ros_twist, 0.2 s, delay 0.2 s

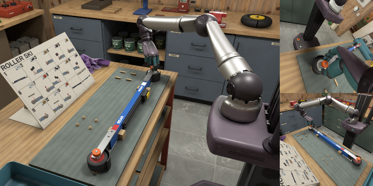R 487 -317 91, 1 0 -100, -62 78 -1, 33, tips 15 23 124, 24 71 126, 6 71 126, -10 40 66, -21 39 60. Base. Camera 176 784 676, 27 -79 -55, -94 -33 1

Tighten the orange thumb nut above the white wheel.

twist: {linear: {x: 0.000, y: 0.001, z: 0.002}, angular: {x: 0.00, y: 0.01, z: 0.00}}
gripper: {position: 0.034}
thumb: {thumb_x: 0.000, thumb_y: 0.000, thumb_z: 0.000}
index: {index_x: 0.000, index_y: 0.000, index_z: 0.000}
middle: {middle_x: 0.000, middle_y: 0.000, middle_z: 0.000}
ring: {ring_x: 0.000, ring_y: 0.000, ring_z: 0.000}
little: {little_x: 0.000, little_y: 0.000, little_z: 0.000}
cmd_vel: {linear: {x: 0.000, y: 0.000}, angular: {z: 0.00}}
